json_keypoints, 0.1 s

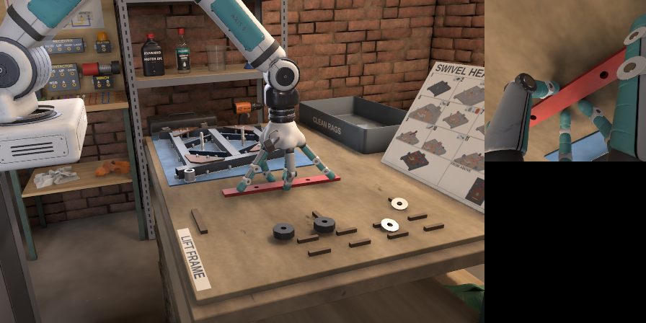R 600 -98 25, 0 0 -100, 4 100 0, 41, tips 0 -28 145, 112 -36 130, 17 23 145, -17 24 145, -110 -36 132. Base. Camera 256 -935 394, 27 91 -33, 95 -30 -4
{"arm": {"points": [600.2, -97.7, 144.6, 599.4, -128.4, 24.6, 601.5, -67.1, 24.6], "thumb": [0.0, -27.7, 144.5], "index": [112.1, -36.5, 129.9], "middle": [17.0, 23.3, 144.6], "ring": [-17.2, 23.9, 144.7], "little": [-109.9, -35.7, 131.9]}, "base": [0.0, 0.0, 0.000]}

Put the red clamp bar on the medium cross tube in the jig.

{"arm": {"points": [599.4, -97.7, 138.2, 598.4, -114.9, 18.3, 599.6, -80.8, 18.2], "thumb": [0.0, -10.2, 135.3], "index": [104.1, -33.5, 136.9], "middle": [7.4, 10.0, 137.2], "ring": [-7.3, 10.0, 137.3], "little": [-103.9, -33.7, 136.9]}}
